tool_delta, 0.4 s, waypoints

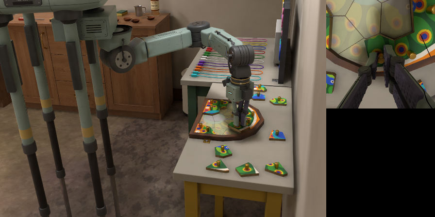R 237 660 1219, 0 100 0, 86 0 51, 10. Base. Camera 707, -2 44 90, 100 5 0

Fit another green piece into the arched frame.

R498502507500500500490
